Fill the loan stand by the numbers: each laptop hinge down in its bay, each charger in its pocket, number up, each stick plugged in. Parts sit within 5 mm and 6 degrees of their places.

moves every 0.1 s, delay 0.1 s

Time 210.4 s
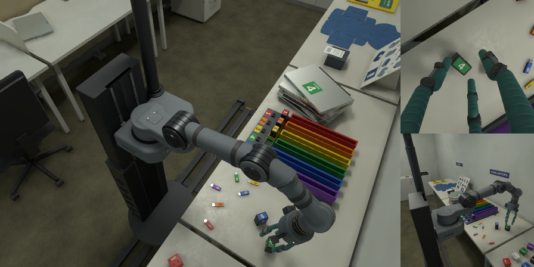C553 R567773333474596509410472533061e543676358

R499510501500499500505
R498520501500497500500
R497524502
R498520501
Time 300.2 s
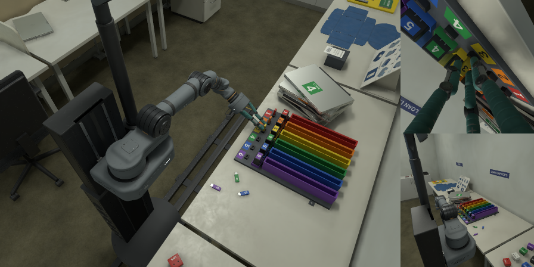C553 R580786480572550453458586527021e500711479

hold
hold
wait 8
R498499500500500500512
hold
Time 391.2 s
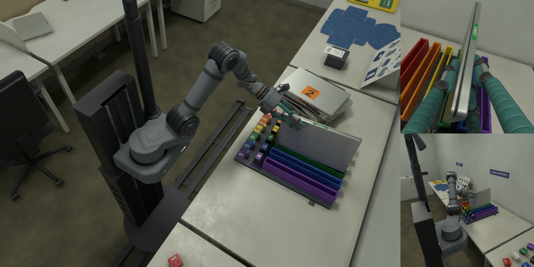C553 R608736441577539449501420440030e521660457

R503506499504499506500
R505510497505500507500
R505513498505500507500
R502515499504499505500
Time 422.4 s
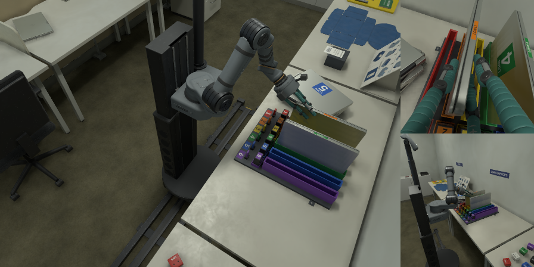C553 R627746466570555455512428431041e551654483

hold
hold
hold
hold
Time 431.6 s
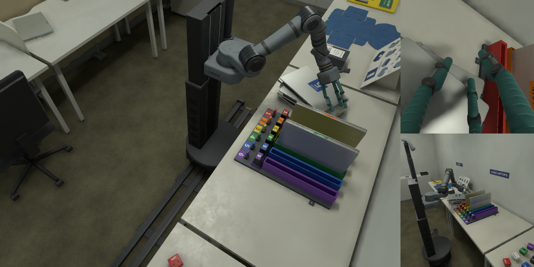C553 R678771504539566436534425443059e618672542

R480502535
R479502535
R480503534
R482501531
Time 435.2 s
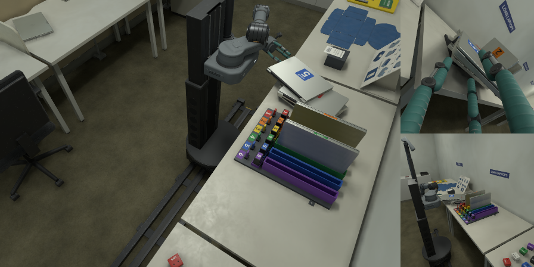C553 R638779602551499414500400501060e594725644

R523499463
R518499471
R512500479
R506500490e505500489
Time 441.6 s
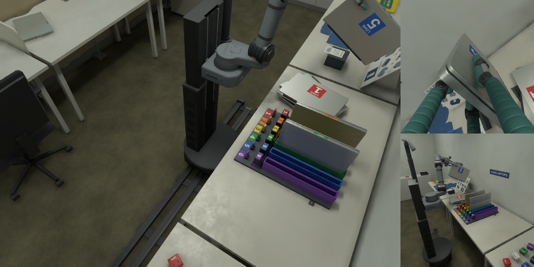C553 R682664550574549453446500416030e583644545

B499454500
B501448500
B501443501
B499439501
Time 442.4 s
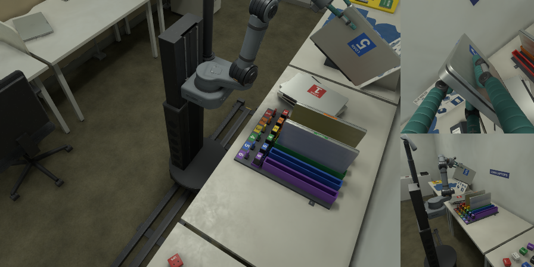C553 R654664509574548453446500416030e555644502

B500428500
B500428501
B500428501
B500431500
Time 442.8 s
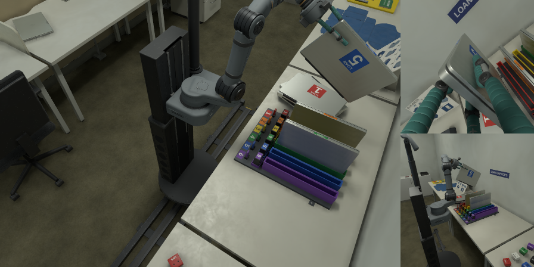C553 R637664482574548453446500416030e538644476

B499432500
B499435500
B500439500
B500443500
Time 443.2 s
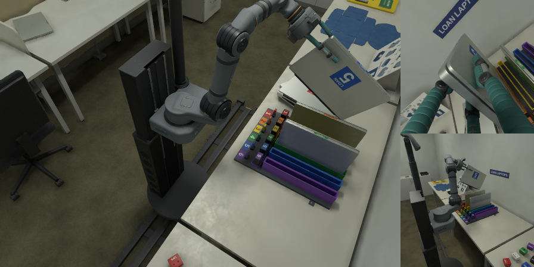C553 R621664457574548453446500416030e522644452

B500448500
B500453501
B500459501
B500464500
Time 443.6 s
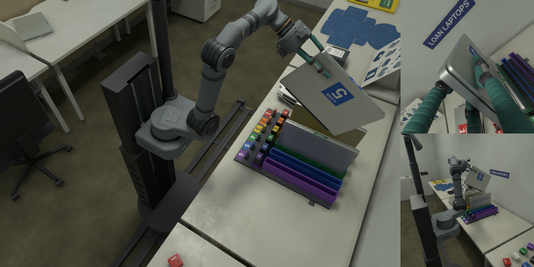C553 R609664439574548453447500416030e511644434

B500471500
B500478500
B500485500
B500492500
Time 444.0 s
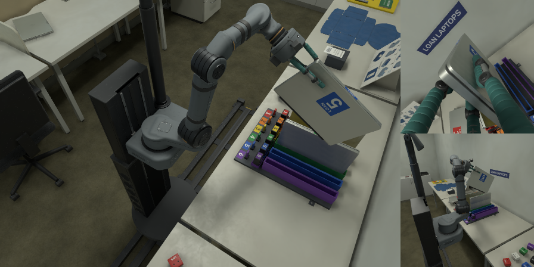C553 R602664428574548453447500416030e505644425

hold
hold
hold
hold
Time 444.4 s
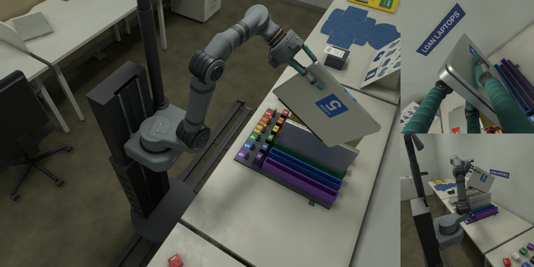C553 R603664429574548453447500415030e505644425

hold
hold
hold
hold
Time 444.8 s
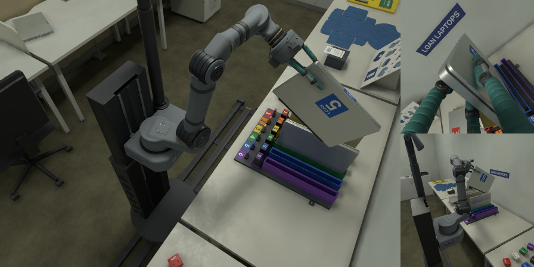C553 R602664428574548453447500416030e505644425

R509496493
R521496485
R535496477
R543495473
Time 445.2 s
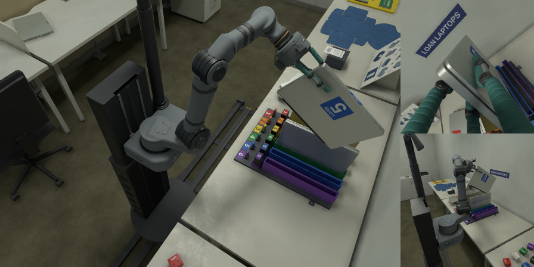C553 R611664423574549454447500415030e510645425

R544496471497501497500
R539500474
R527515482
R514531490
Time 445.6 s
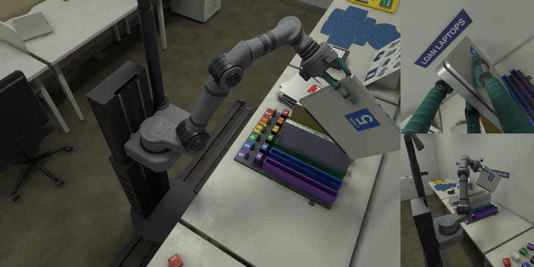C553 R629668412574547452446500416030e521650424

R502544497
R497550500
R497553502
R497551502e507511499
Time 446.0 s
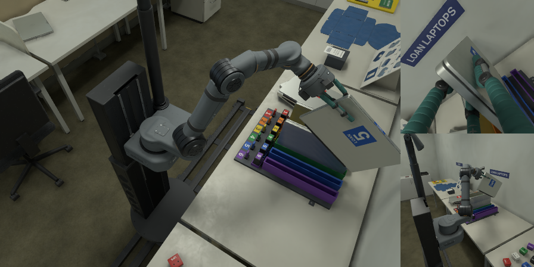C553 R630694411575546452446501416030e521652421

R497539501e507511500
R496527500e505508501
R497510500499500499500
R497500501
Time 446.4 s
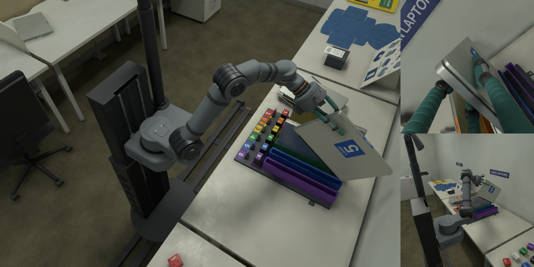C553 R630705411574547452446500416030e524655421

hold
hold
hold
hold
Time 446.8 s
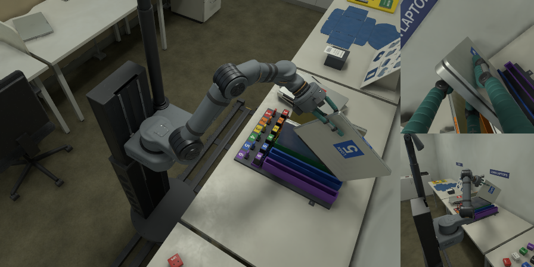C553 R630705411574548452446500416030e524655421

R497494501
R497493501
hold
hold
hold
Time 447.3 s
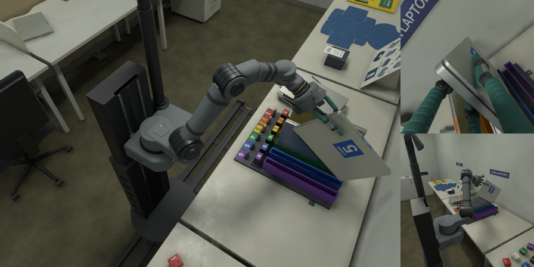C553 R630705411574548452446500416030e523655421

R506499495
R512503491
R513508490498501498500
R507512495
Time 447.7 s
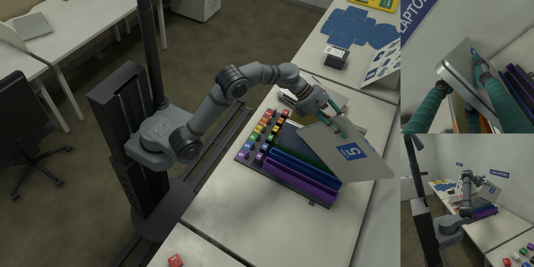C553 R635709407574547451445500417030e527657420

R495513503498500499500
R484512511
R477514514
R477515513
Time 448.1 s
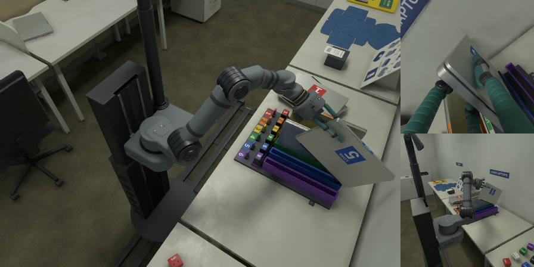C553 R629715411575544451446500416031e526659422

R478515513
R478514513
R478513513
R478514513
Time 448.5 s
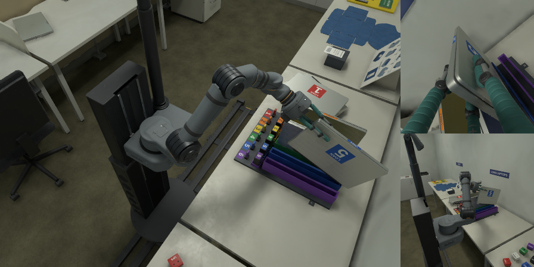C553 R621721416575545451445500416031e523658425

R479516513
R480516512
R482516511
R484514509
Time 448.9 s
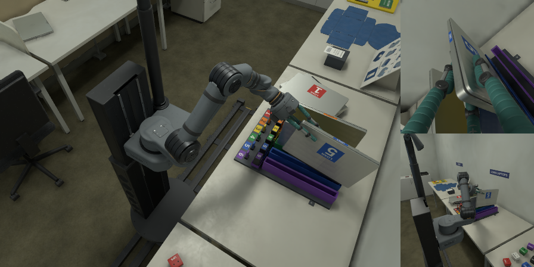C553 R613728422575545451445500416031e521660429

R487513507
R489511506
R490510506
R490509506
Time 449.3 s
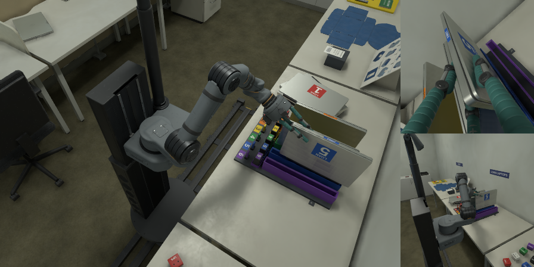C553 R608734425575545451445500416031e520661432

R488507507
R485504509
R482501511
R480498512
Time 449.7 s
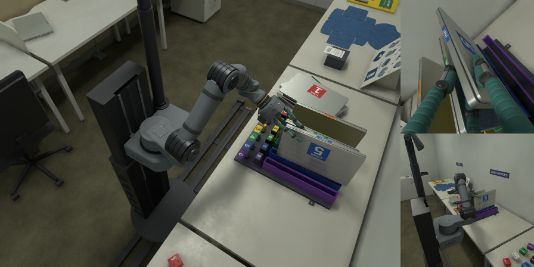C553 R603737428574546451445500416030e518661434

R481497512
R484496510
R488496508
Re495498498
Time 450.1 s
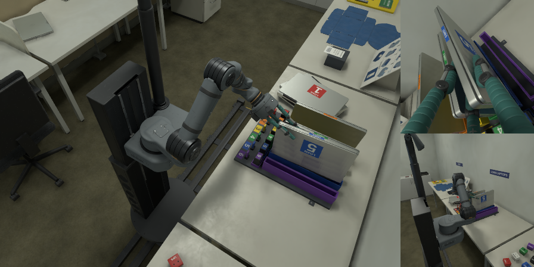C553 R598737431575545451445500416030e516661437

hold
hold
R500501501502500504500
R504505499503500506500
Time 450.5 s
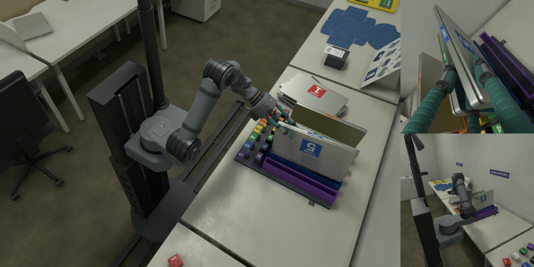C553 R598738431574547452445500416030e516660436

R505509497504500507500
R505512498504500507500
R502514499503500505500
R499514502502500504500
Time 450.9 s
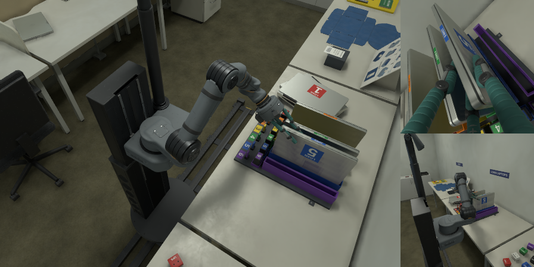C553 R602744429568558455445500416030e519661433

R497511503501500503500
R496507503501500502500e501505498
R496503503
hold
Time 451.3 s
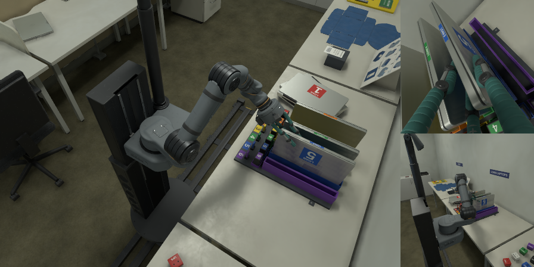C553 R602748429567560456445500416030e520663433

hold
hold
R499500500502500503529
hold
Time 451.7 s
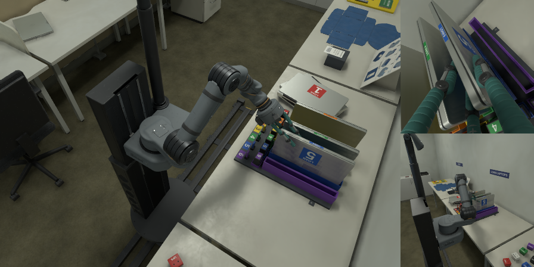C553 R602748429566561457445500416034e521663433

hold
hold
R500501499
hold
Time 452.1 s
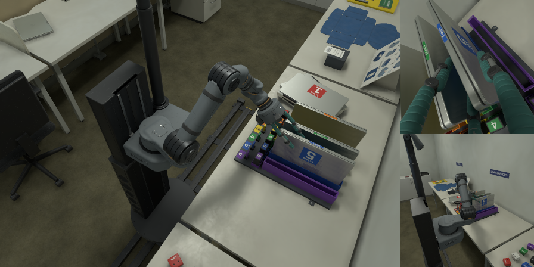C553 R602748429565562457445500416060e521662432

hold
hold
hold
hold
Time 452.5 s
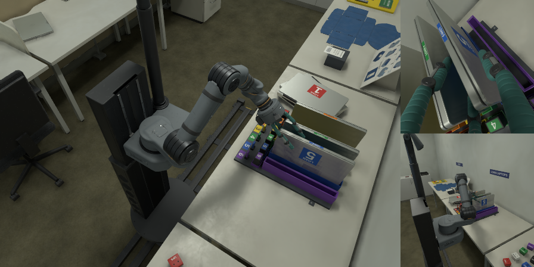C553 R601748429565562457445500416060e521662432

hold
hold
R501502500
hold
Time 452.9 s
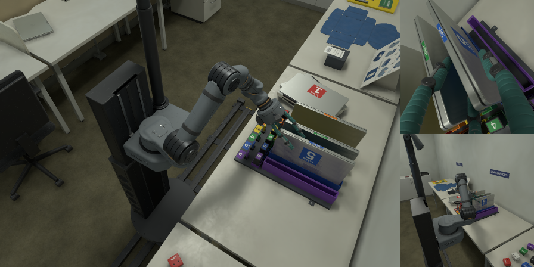C553 R602749429565562457445500416060e521663432

R501501500
hold
hold
R500487500
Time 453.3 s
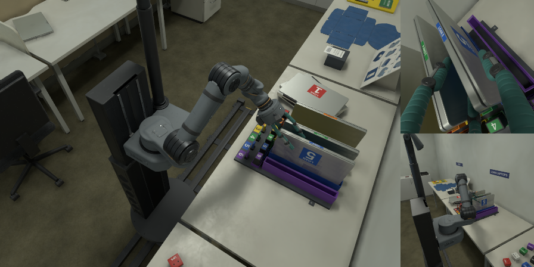C553 R602749429565562457445500416060e521663432

R500473500
R499460500
R500454500
R500459500
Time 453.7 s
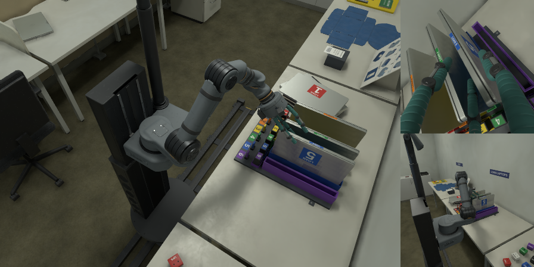C553 R602731429565562457446500416060e516655428

R500471500
R500485500
R501495500
hold
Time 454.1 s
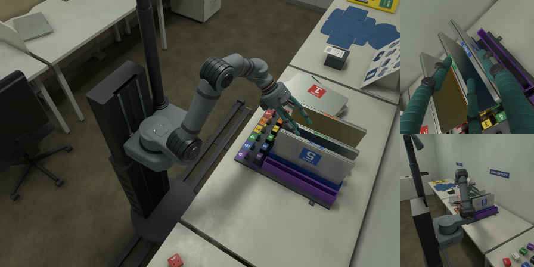C553 R602725429565563457445500416060e514652426

hold
B500501500
B500506500
B500516500
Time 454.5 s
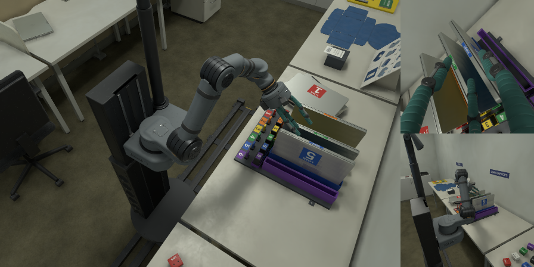C553 R602725430565562457445500416060e515652427

B500528500
B500539500
B500549501
B500556501
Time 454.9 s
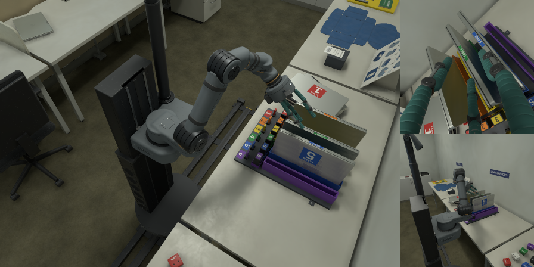C553 R612725446566562457445500416060e523652440

B500561500
B501564500
B501565501
B500564501
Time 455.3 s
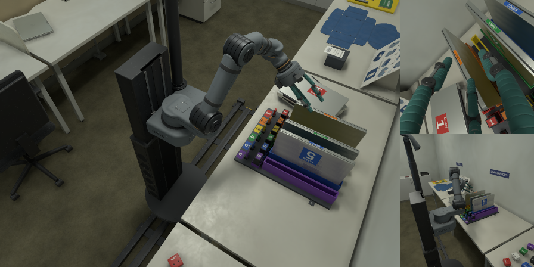C553 R626725467565562457445500416060e538652464

B500560500
B501555500
B501547500
B500538500
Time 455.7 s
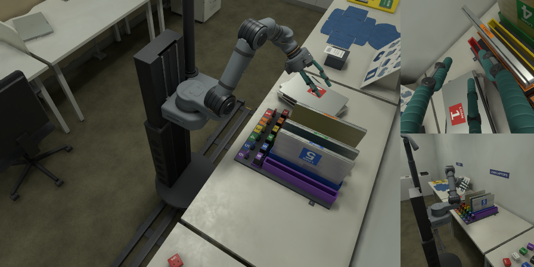C553 R639725488565562457445499416060e552652484

B500527500
B500516501
hold
hold
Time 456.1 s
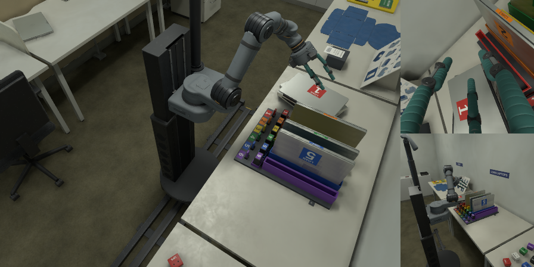C553 R644725495565562457445499416060e556652491

hold
hold
hold
hold
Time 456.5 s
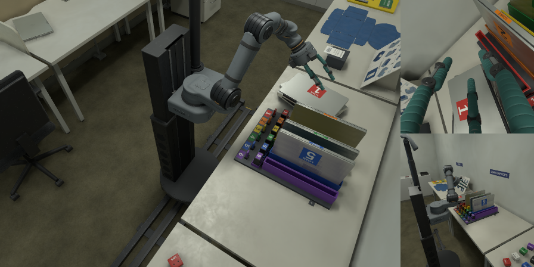C553 R643725494566562457446500416060e556652491

hold
R499501496500501500500
R500502495501502500500
R505504504504506500500
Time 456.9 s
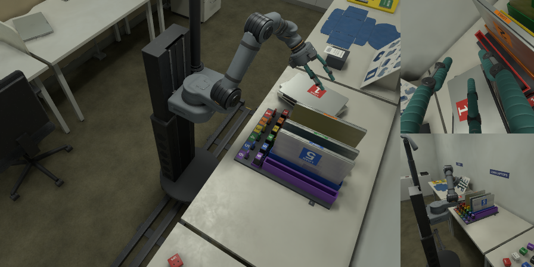C553 R643725493565562457444500417060e556652491

R511506515508509500500
R515509525510511500500
R516509527511513499500
R516509528511514499500
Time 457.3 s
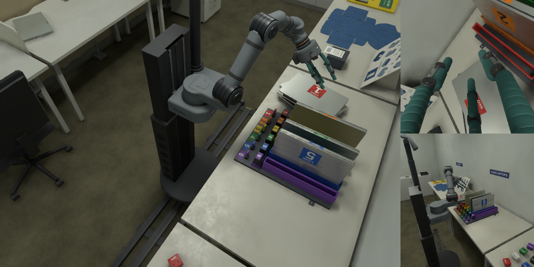C553 R649729502558569456431511428060e564657499

R517509528511514499500
R517510527511514499500
R517510527511514499500
R516509527511513499500
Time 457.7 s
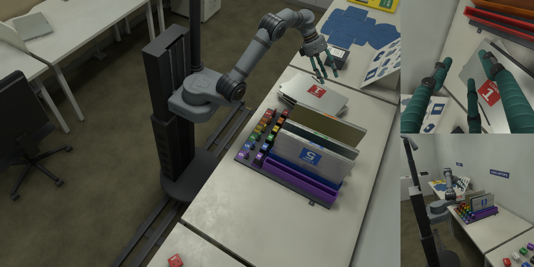C553 R657733516547577456416523451060e576665511

R516508527511512499500
R513507522509510499500
R509505515506507499500
R505502507
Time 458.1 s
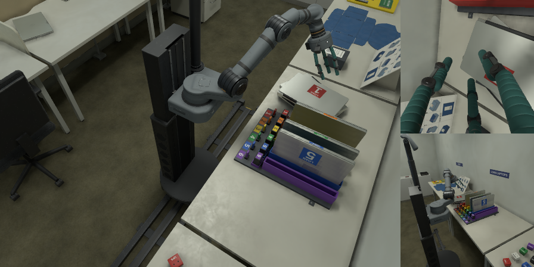C553 R662736524542581459411528465060e583672519

hold
hold
hold
R507508493499500498500
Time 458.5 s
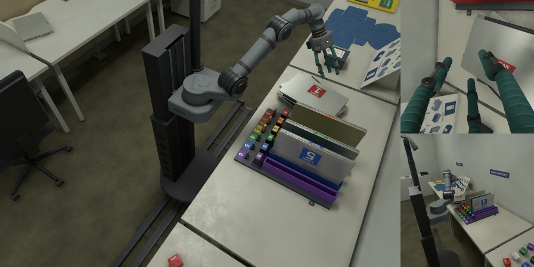C553 R662736524543581459411529465060e584672520

R516518486498500497500
R525527477497500497500
R531532473496500496500
R533534471496500495500e517529489
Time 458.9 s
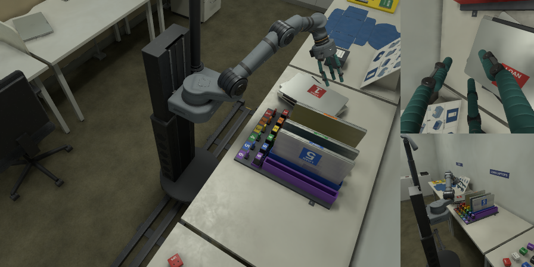C553 R673749514546576455412532464060e589679517

R532535471496499495500e518532489
R533535470496499494500e518535489
R533535471496500494500
R530536474496500495500
